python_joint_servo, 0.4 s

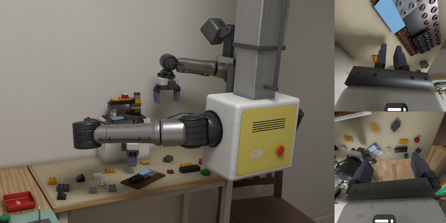R joints 109 8 -90 78 -72 96 -109, 528 37 311, 0 0 -100, 0 -100 0, 94. L joints 79 55 -91 117 80 -84 -52, 452 247 60, 0 0 -100, -91 42 0, 21. Torso joints 421. Base. Camera -1098 1057 734, 82 -52 -24, -52 -85 5
right.servo_j([1.900, 0.147, -1.571, 1.368, -1.260, 1.681, -1.903])
right.gripper.move(0.094)
left.servo_j([1.382, 0.953, -1.585, 2.045, 1.398, -1.469, -0.905])
left.gripper.move(0.021)
torso.move(0.421)
base.move(0.000, 0.000, 0.000)

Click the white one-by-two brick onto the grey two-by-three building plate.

right.servo_j([1.904, 0.146, -1.569, 1.364, -1.257, 1.685, -1.905])
left.servo_j([1.380, 1.075, -1.569, 1.978, 1.421, -1.449, -0.298])
left.gripper.move(0.045)
torso.move(0.418)
